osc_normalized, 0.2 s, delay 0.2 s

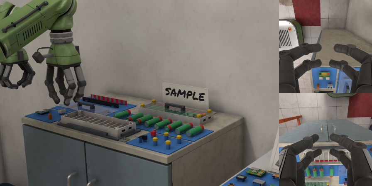R 460 -231 122, 0 0 -100, 0 100 0, 22, tips 18 -21 146, 18 17 146, -18 17 146, -18 -17 146. L 588 188 69, 0 0 -100, 100 -1 0, 22, tips 18 22 131, 18 -15 131, -18 -15 131, -18 16 131. Base. Camera -305 -1160 427, 73 64 -24, 65 -76 -4

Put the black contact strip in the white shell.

[0.004, 0.005, -0.002, 0.000, 0.000, 0.000, 0.86, 0.000, -0.006, 0.011, 0.000, 0.029, 0.014, 0.000, 0.029, 0.014, 0.000, -0.029, 0.014, 0.000, 0.000, 0.000, 0.000, 0.000, 0.000, 0.79, 0.000, -0.025, 0.010, 0.000, -0.042, 0.025, 0.000, -0.042, 0.025, 0.000, 0.040, 0.025, 0.000, 0.000, 0.000]
